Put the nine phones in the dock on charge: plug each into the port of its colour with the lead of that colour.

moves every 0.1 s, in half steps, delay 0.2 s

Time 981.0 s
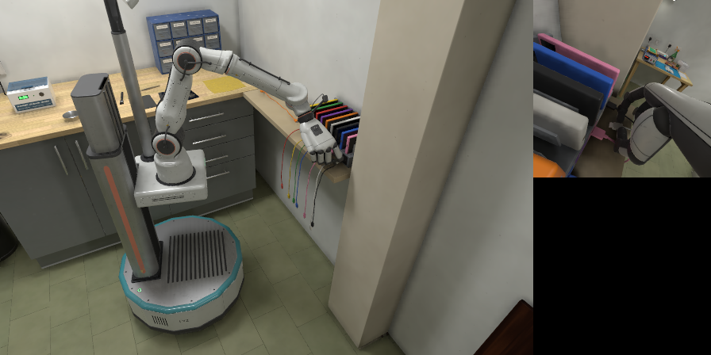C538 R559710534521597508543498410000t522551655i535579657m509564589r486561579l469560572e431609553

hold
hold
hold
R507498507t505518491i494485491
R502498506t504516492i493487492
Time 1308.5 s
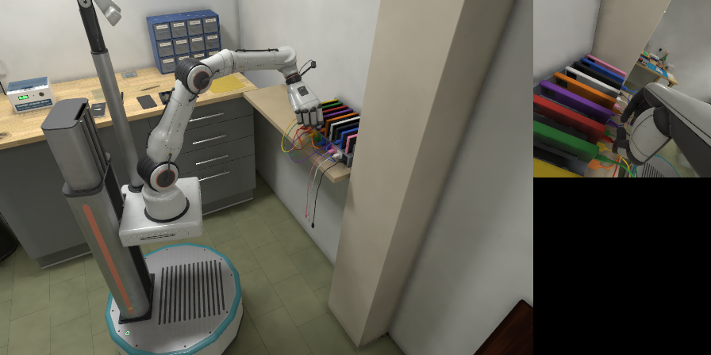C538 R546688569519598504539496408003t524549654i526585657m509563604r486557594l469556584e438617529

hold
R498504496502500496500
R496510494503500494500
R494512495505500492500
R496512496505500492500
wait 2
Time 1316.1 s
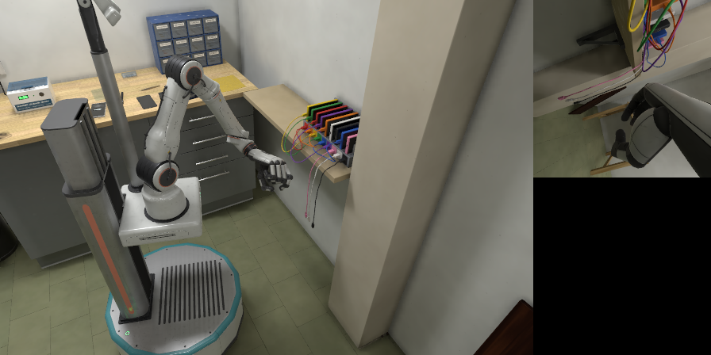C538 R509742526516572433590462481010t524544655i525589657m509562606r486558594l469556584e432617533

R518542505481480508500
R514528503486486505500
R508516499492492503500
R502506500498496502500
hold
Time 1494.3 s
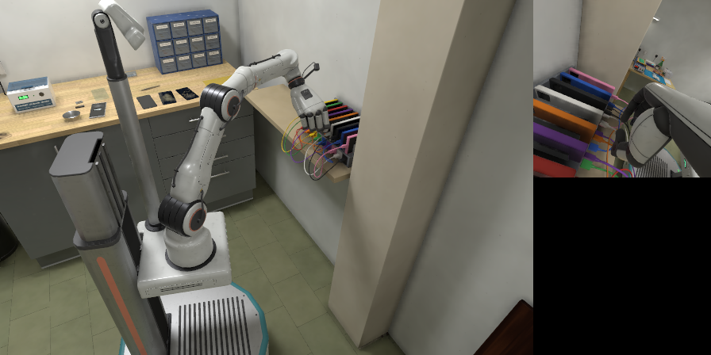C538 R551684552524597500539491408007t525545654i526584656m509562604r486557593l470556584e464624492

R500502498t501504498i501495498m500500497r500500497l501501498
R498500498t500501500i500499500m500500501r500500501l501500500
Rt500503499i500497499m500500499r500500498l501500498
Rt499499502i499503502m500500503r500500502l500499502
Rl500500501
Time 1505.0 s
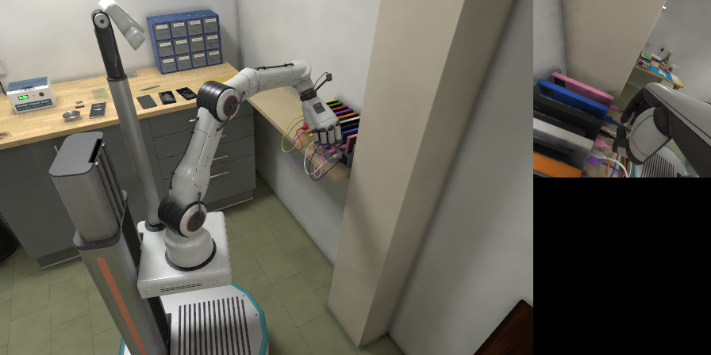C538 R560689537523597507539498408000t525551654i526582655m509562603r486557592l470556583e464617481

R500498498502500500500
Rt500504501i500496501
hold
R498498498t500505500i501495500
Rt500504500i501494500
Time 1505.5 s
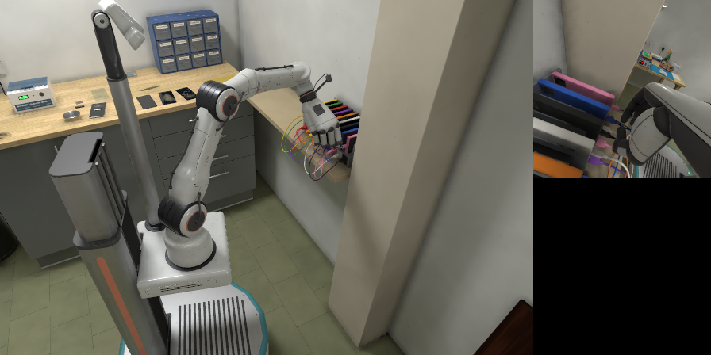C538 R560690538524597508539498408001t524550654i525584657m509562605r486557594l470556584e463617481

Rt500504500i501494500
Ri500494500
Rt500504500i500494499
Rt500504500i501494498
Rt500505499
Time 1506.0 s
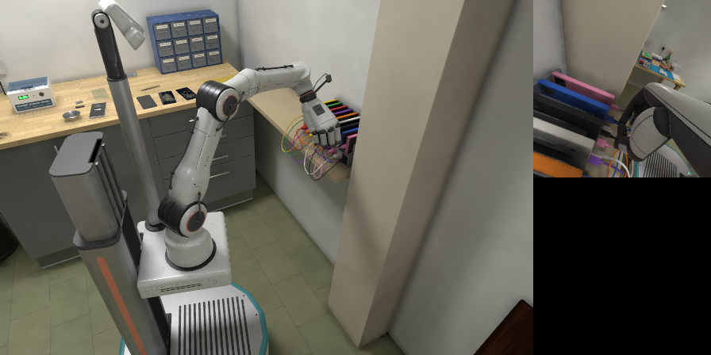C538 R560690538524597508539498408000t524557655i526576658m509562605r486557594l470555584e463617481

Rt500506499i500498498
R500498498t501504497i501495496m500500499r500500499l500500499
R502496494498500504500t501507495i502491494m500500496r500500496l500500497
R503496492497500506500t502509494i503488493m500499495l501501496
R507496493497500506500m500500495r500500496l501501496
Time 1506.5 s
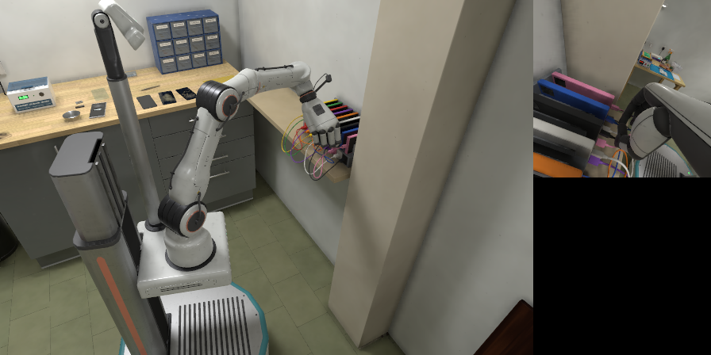C538 R560690538524597508539498408000t524560656i526576658m509562605r486557593l470555584e463617481

R508496495497500506500m500500495r500500496l501501496
R510496499498500504500m500500496r500500496
Rm500500496r500501496l501501497
R506498500500500500500m500500496r500501496l500501497
R506496500m500500496r500501496l500501497
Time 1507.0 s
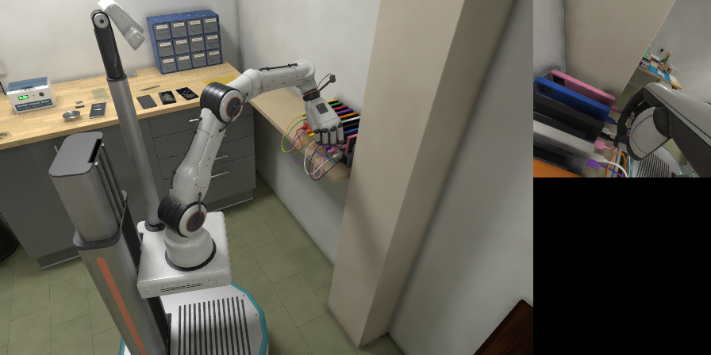C538 R561690537519598505539498408000t526559655i528575658m509562597r486557587l470557578e466619483

Rm500500496r499501496l500501497
Rm500501496l500501497
Rr499502498
Rm500502498l500501499
Rr500502499
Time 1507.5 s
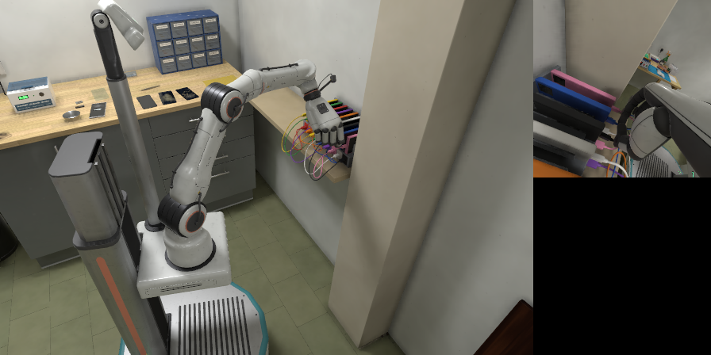C538 R561690537518598505539498408000t525559655i528575658m509562591r486558581l470559574e466619483

Rr500502499
R502498498t500508495i500490494m500500501r500501500
R498498496t500501497i500497496m500499507r500498503l500500503
R496496494t499493499i499506498m500498512r500497509l502496507
Rt500491500i499509499m500500510r500497512l501497506
R498496498t499491501i498510501m500500510
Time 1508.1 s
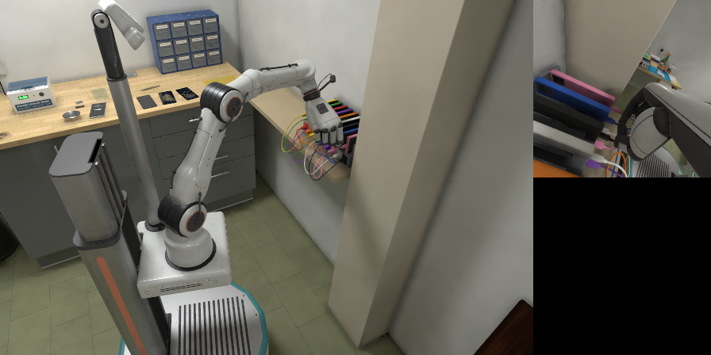C538 R561690536519598505539497408000t525558654i527575657m509563593r486559582l469559574e466619482

R498494498t500495501i499505501m500500503r500500506l500499502
R496490498i499501500m500500503l500500502
R496484496m500500502l500500502
R494482497l500500502
R494484497l500500503
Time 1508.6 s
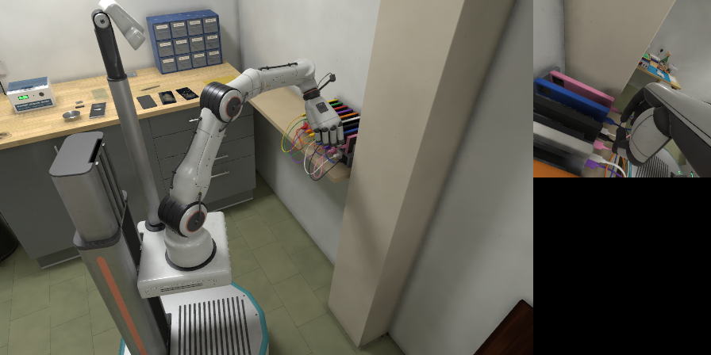C538 R560689536519598505539497408004t524549655i526585657m509562604r486557594l469556581e466619482

R490484501
R485480507l501500502
R478478520
R469480535
R462484549
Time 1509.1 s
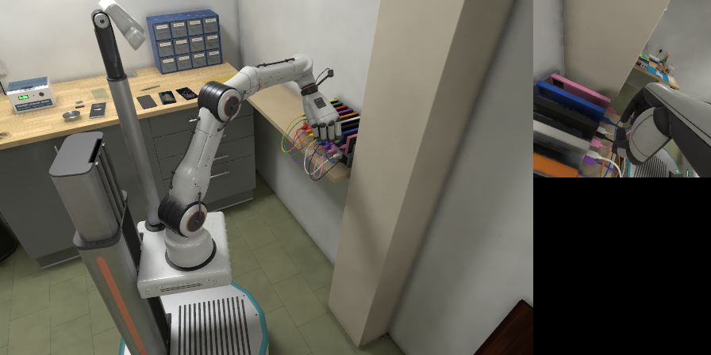C538 R558684537519598505539498408003t524549655i525585657m509562606r486557594l470556584e464618482

R459490562
R461496565
R467498559
R473496542
R482496526
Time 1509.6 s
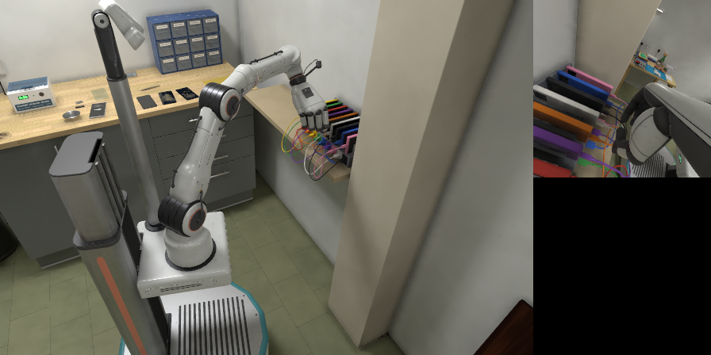C538 R548681552519598505539497408003t524549655i525585657m509562606r486557594l470556584e463622489

R491498513
R496498504
hold
hold
hold
hold
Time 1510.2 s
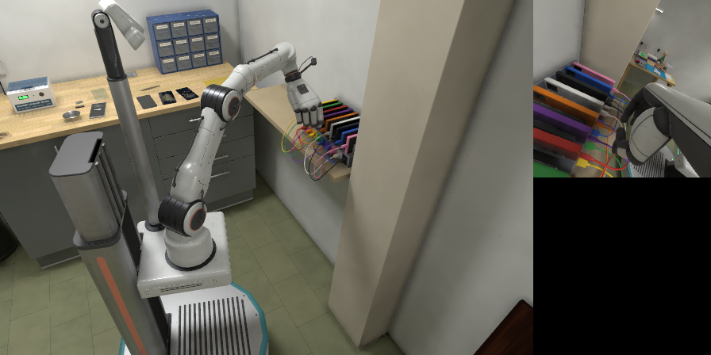C538 R544681558519598505539497408003t524549655i525585657m509562606r486557594l470556584e463625494

R497500506
R491500517
R487504535500500498500
R484504549502500496500
R482510556
R486512551502500498500
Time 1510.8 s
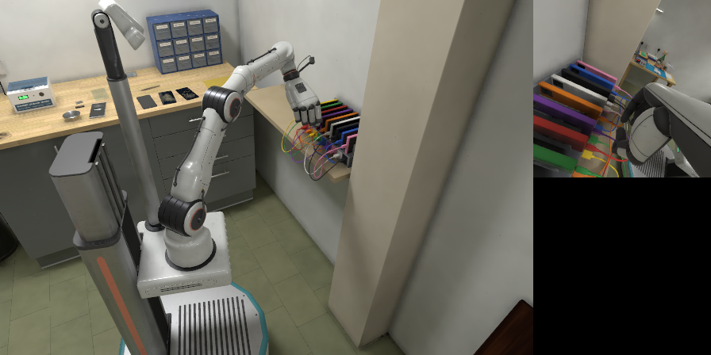C538 R543682564520598505539497408003t524549655i525585657m509562606r486557594l470556584e464628497

R489514539502500498500
R492514525
R497510512
R498506506502498500500
R498502502
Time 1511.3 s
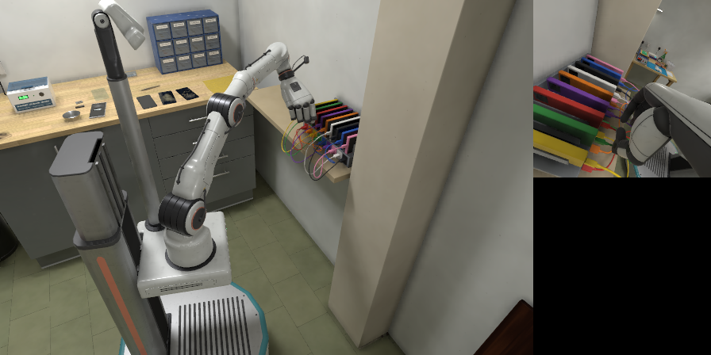C538 R540686575521598506538497408003t524549655i525585657m509562606r486557594l470556584e465638507

hold
hold
hold
hold
R500504496t500501500
R500510496502500498500
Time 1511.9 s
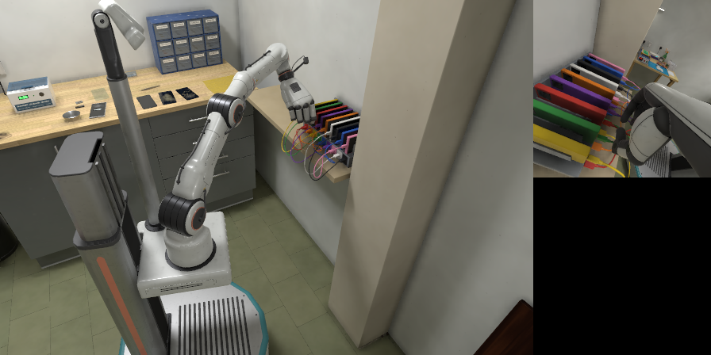C538 R540686576521598506539498408003t524549655i525585657m509562606r486557594l470556584e465639507

R500514498502500496500
R500514498502500496500
R500514498502500496500
R502508496
R500504496
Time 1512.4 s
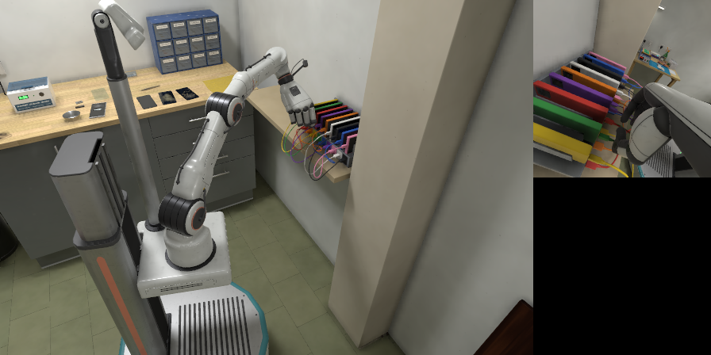C538 R540690576524597507539498408003t525549655i525585657m509562606r486557594l470556584e464637506

hold
hold
Rt500502499i500497500
Rt500505499i501495500
Rt500505500
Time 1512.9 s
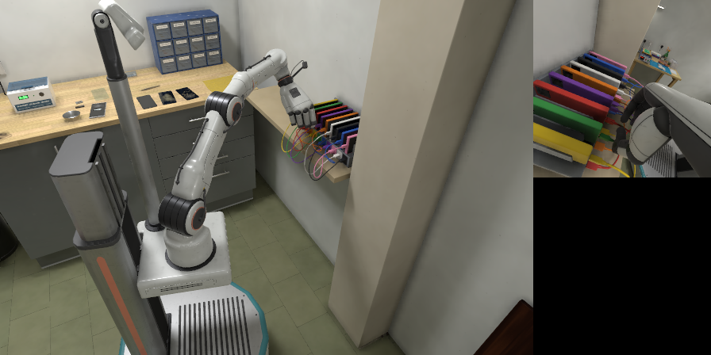C538 R541691576524597508539498408002t524549655i525584656m509562606r486557594l470556584e464636506

Ri501495500
Rt500503500i500495500
Rt500503500i500495500
Rt500504500i500495500
Rt500504500i501495499
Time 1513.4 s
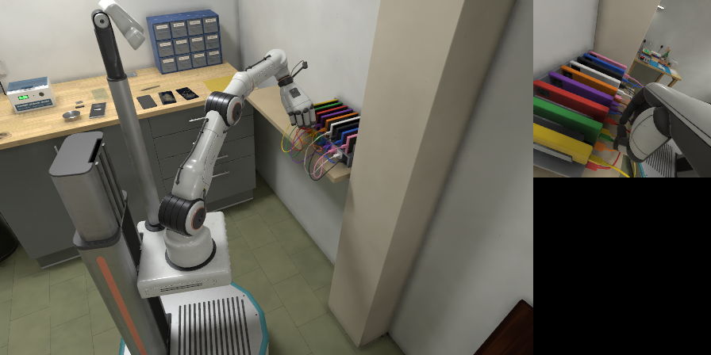C538 R541691576524597508539498408000t524555655i526578657m509562606r486557594l470556584e464636506

Rt500504500i501494499
Rt500505500i500498499
Rt500502498i500497498m500500499
Rt500506496i501493495m500500496r500500497l500500498
Rt501509495i502489494m500499495r500500496l501500496
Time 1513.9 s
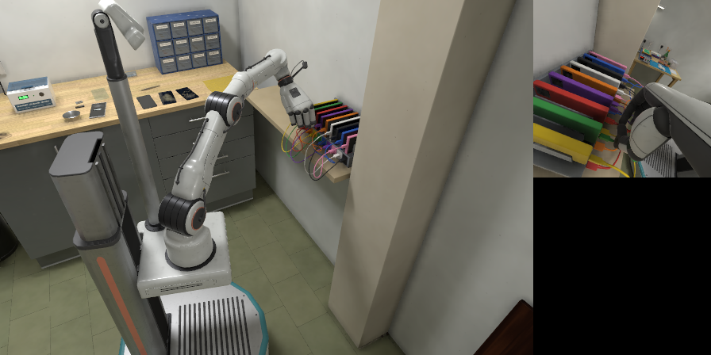C538 R541691576524597508539498408000t524558656i526576658m509562606r486557594l470556584e464636506

R500494498500500502500t501510495i502489494m500500495r500500496
R500490500498500504500m500500495r500500496l501501496
R502488500498500506500m500500495r500500496l501501496
R502490500497500506500m500500496r500500496
R506492500498500506500m500500496r500501496l500501497
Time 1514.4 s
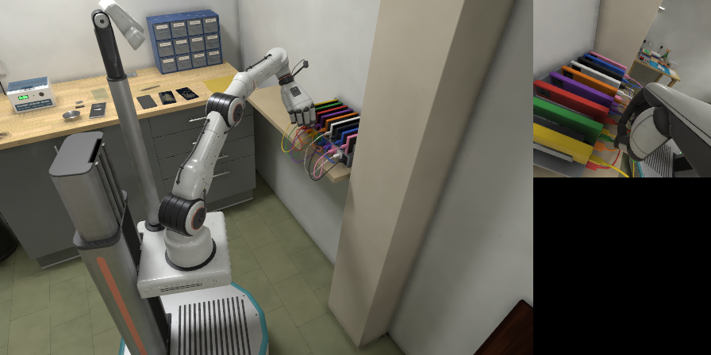C538 R541690576522597507539498408000t524558655i526575658m509562599r486557589l470556579e464637507

R506498502498500504500m500500496r499501496l500501497
R506498500m500500496r499501496l500501497
Rm500500496r499501496l500501497
Rm500501497
Rr500502498l500501498
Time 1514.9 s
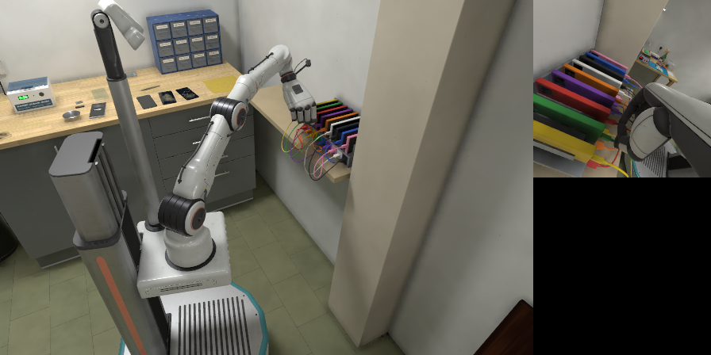C538 R541689577518598505539497408000t524558655i526575658m510562592r486558583l470558574e467643510

Rm499502498l500501499
Rr500502499
Rr499502499
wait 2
R500498494t501506496i502494495m500498504r500499502l501499502
R497498492t500498498i500502498m500499505r500499505l501497506
R498498494t500492499i499508499m500498514r501495510l502495509
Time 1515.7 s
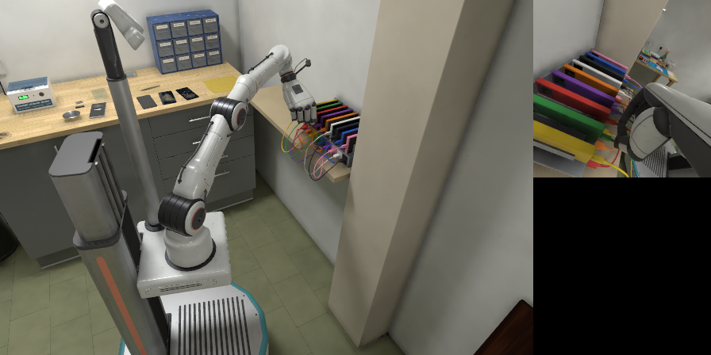C538 R541689577518598505539497408000t524558655i526575658m509564589r485561580l469560572e467643510

R498496496t500491500i499509500m500499508r500497511l501497509
R498494496i499507501
R498492496t500498500m500500503r500501504l500501504
R498488496i499500500m500500503r500501502
R496484496m500500503
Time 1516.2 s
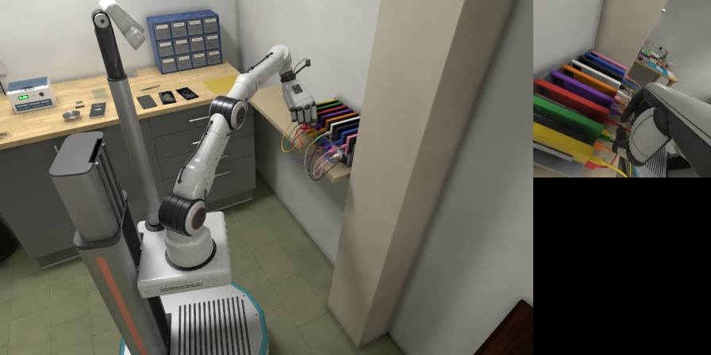C538 R541689576518598505539497408003t525549654i526585657m509562600r486557592l470555583e466641509

R494484497t500500501m500500503
R494486500502500498500
R492488503502500496500
R492488503502500496500
R494490502
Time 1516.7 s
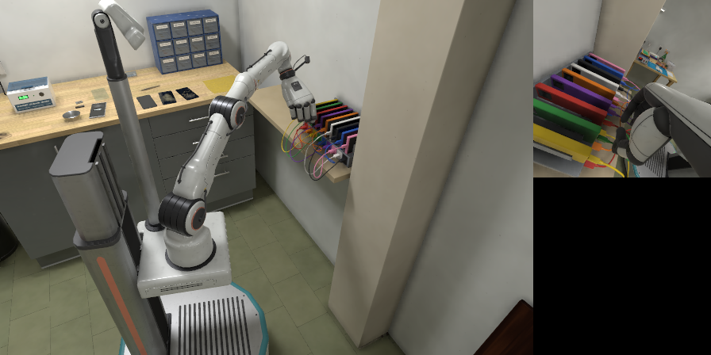C538 R540685576519598506539498408003t524549655i525585657m509561605r486557594l470556585e466641509

R494490500502500498500
hold
hold
hold
hold
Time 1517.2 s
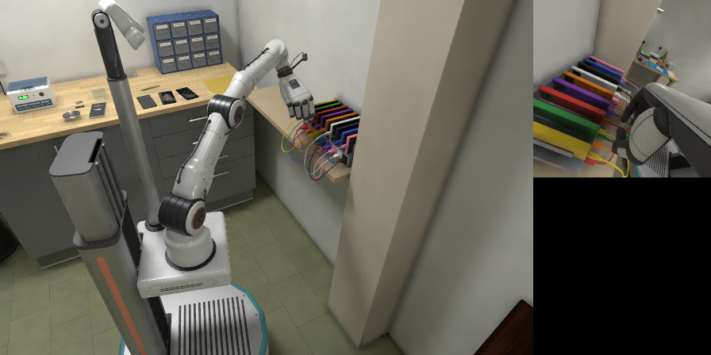C538 R539683577521597507539498408003t524549655i525585657m509561605r486557594l470556585e465640509

hold
R498492496t500497500i500503500
R494486495
R487474489
R481466486t500498500
R468454477t500493500i499506500
R455448466t499488500i498511499
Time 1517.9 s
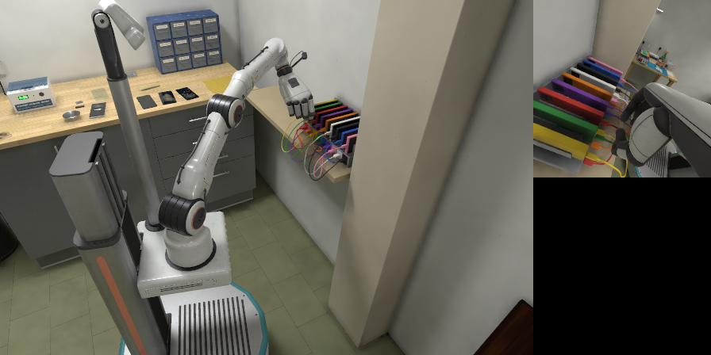C538 R538681576521597507539498408007t524546655i525588657m509561605r486557594l470556585e464639508

R440444455t498484506i497516506
R432448449t494486510i497513510
R425450444i498508509
R425452444t498497504i499503504
R436460451t501500501i500501501
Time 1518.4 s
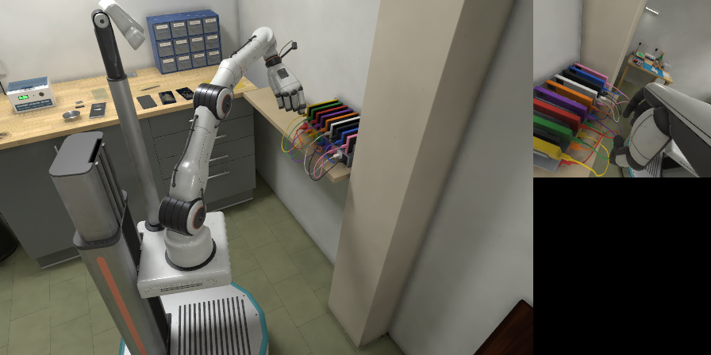C538 R525668567522597508539498408031t522530661i522604663m509561605r486557594l470556585e455624496

R449468460
R466480473t501499501
R478488482t501499501
R489496491
hold
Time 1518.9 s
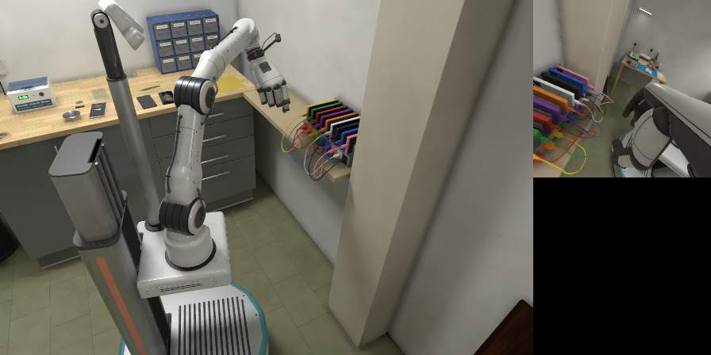C538 R510658556522597508539498408036t521527665i521607667m509561605r486557594l470556585e447613483

hold
hold
hold
hold
hold
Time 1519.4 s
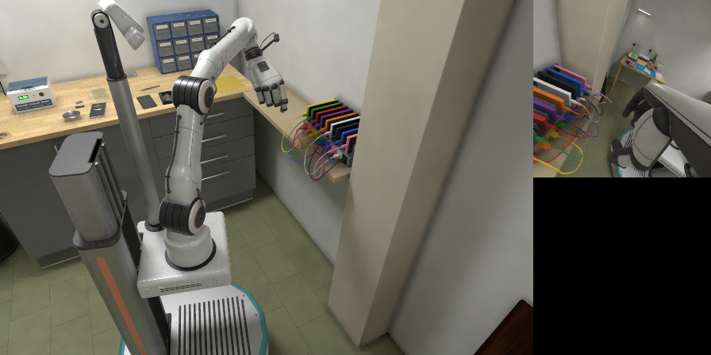C538 R509658555521597507539498408037t521526666i521607667m509561605r486557594l470556585e446613482

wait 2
R506502503t502505490i502495490
R515508515t503511489i503489490
R527516530t502511490i502489491
R538522543t501509496i501490497
R549528556i501490500
R555534564i501490500
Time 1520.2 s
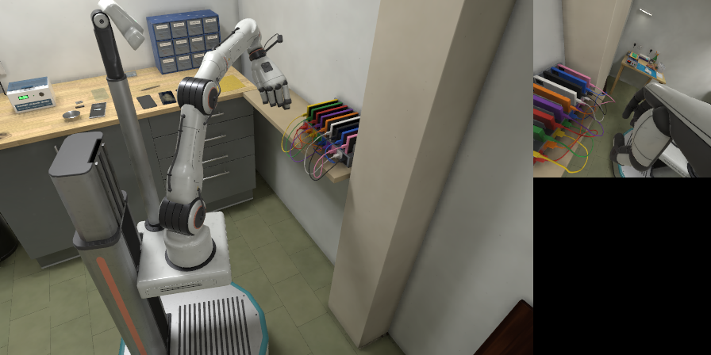C538 R513660560521598506539498408020t524537655i524596657m509561605r486557594l470556585e448616487

R557542562t501504500i501495500
R555548556t500508500i500496499
R550552546t500500499i500498499r500500499l501500499
R545556540t500499500i500498500r500499500l501500500
R537554533t500502500
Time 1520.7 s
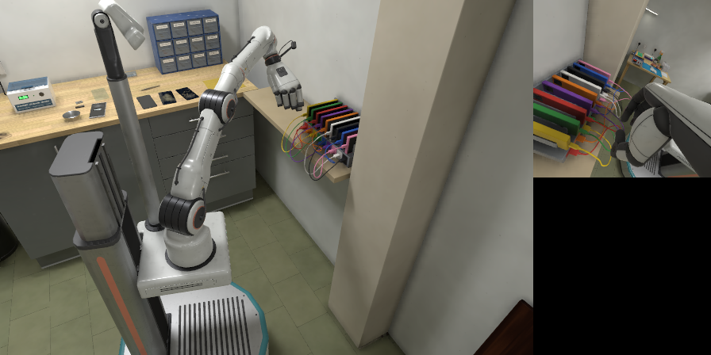C538 R527672576521598506538497408007t524545654i525586656m509561605r486557594l470556585e459634506

R530548524
R521536514t500501500
R513528507t501503499i501496499m500500499r500501498l500500499
R504516504t500502500i500499500m500501501r500501500l500499500
R502506502t500503499i500498499m500501500l500500499
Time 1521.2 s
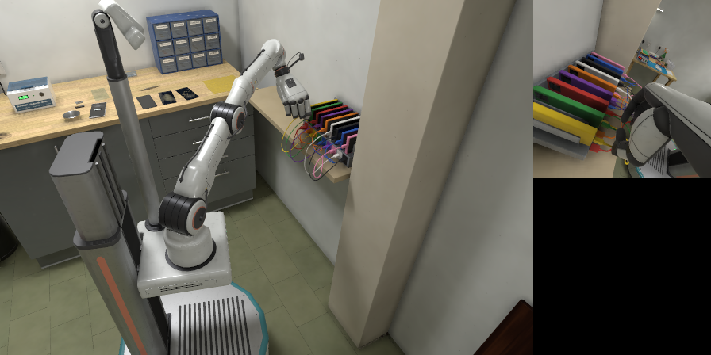C538 R536686583521598506539497408006t524546654i525585657m509561605r486557594l470556585e465650515

R500500500t500501501i500502501m500500501r500500501l500500501
Ri500501500
R498498496
hold
hold
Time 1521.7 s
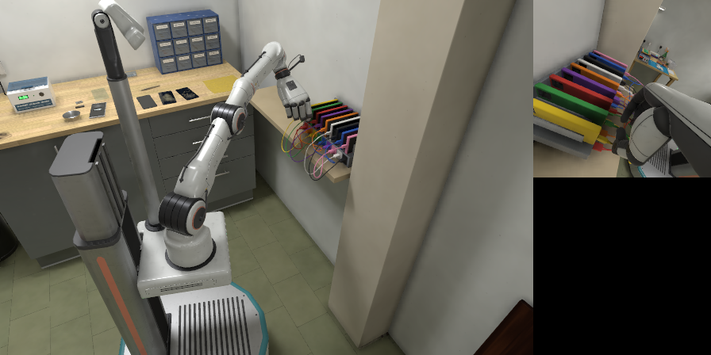C538 R536688584521597507539498408003t524548655i526584657m509562605r486557594l469556585e465651516

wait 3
R496498496
hold
R498496496
hold
hold
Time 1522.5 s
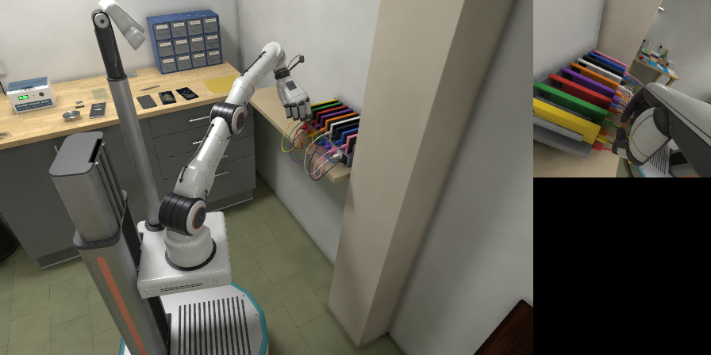C538 R536688584521597507539498408003t525548655i526584656m509561605r486557594l469556585e465649515

R500504496500500498500t500501500
R500510496502500496500
R498510498502500496500
R498506498502500496500
R498506498
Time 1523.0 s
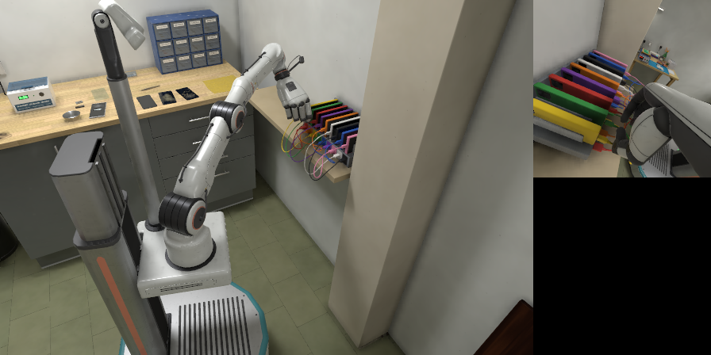C538 R536689584523597507539497408002t525549655i526584656m509561605r486557594l469556585e465647514

hold
hold
hold
Rt500505500i500495500
hold
hold
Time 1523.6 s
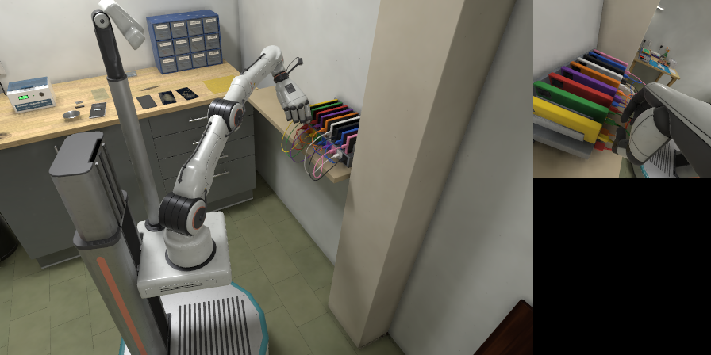C538 R536690584524597507539497408002t525549655i526584656m509561605r486557594l469556585e464646513

Rt500503500i501495500
Rt500503500i501495500
Rt500503500i501495500
Rt500504500i500496500
Rt500501499i500499499l501500500
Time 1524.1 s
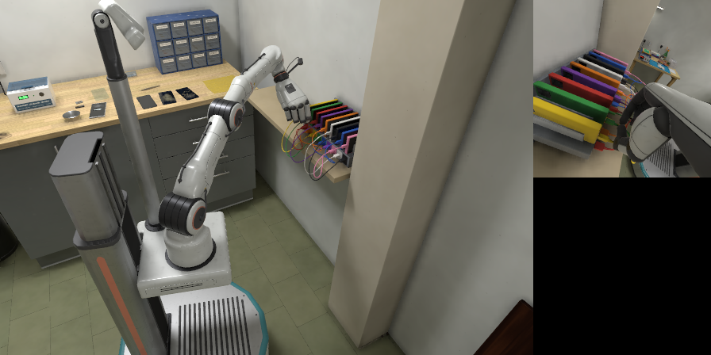C538 R536690584524597508539497408000t525555655i527577657m509561605r486557594l469556585e464646513

Rt500504498i500496498m500501498r500500498l501500498
Rt500502498i500497498m500500495r500500496l501500496
Rt500502499r500500496
Rt501503499i501496499m500500496r500500496l500500496
R500496496500500502500t501507497i501493497m500500496r500500496l500501497
R502494498498500506500t501509496i502491496m500500496r500500496l501501497
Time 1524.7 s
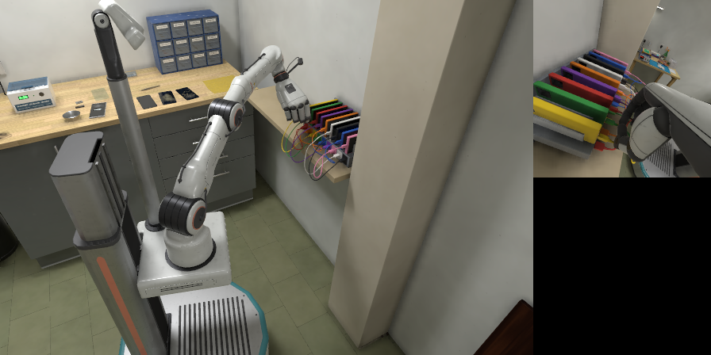C538 R536690584524597508539497408000t524557654i526575656m509562601r486557590l470556582e464646513

R504492498495500506500i502492495m500500496r500501496l501501497
R504496500495500506500m500500496r500501496l501501497e521582534
R504500502498500504500i501492495m500500496r500501496l500501497e518574525
R504504500m500500496r499501496l500501497e511544511
R502502496500500502500t500504498i500497498m500500496r499501496l500501497
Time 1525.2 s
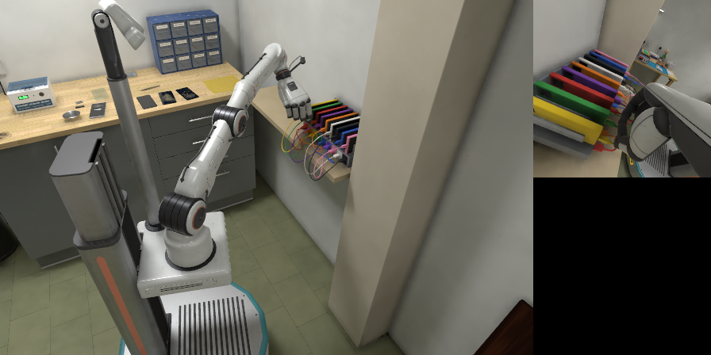C538 R537689584520598505539497408000t525558654i528574656m509562595r486558585l470557577e467656518

Rt500501499i500500499m500501497r499501497
R500498496500500500500t500500499m500501500r500502500l500500501
R498498496m500501503r500501503l500499503
Rm500500505r500500504
Rr500499503l501499503
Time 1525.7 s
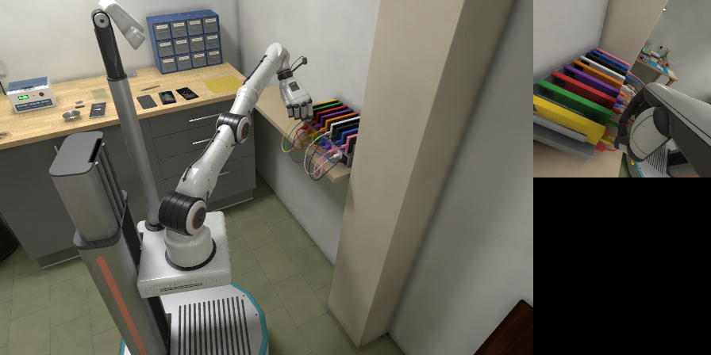C538 R538690584519598505539498408000t524557654i527575656m509563590r486559580l469559573e469662520

Rm500500503r500500502
Rr500500502
hold
Rm499500501
hold
R498490496e498490500
R498476496e498476500
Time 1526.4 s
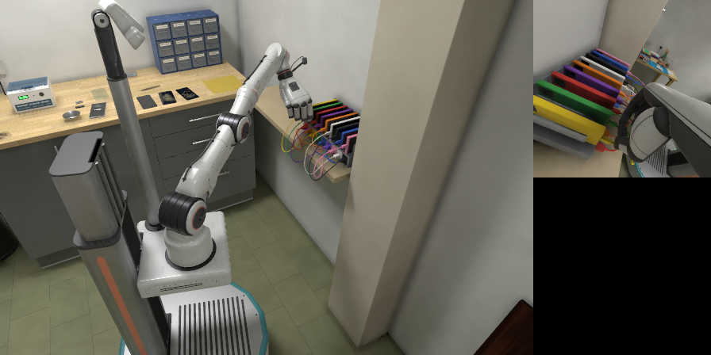C538 R538690584519598505539497408000t524557654i527575656m509563596r486559586l469557577e468661520

R498460496e500464500
R498450496e500456500
R498442496e498452500
R498442498e498452500
R498448498e498454500
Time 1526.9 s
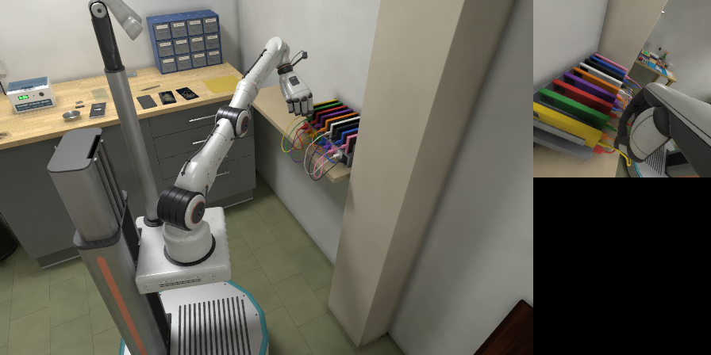C538 R538682584519598505539497408000t524557654i527575656m509562596r486559586l469557577e468654519

R498454498e500456500
R500454498e500458500
R500452498t500502500e500456500
R498456496e500456500
R498468496e500464502
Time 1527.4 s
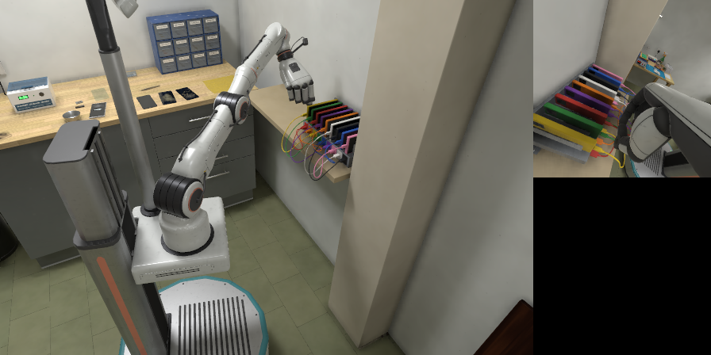C538 R538669584519598506539498408000t524557654i527575656m509562596r486559586l469557577e468641519

R498484498e500484500
Re500496498
hold
R498496494
hold
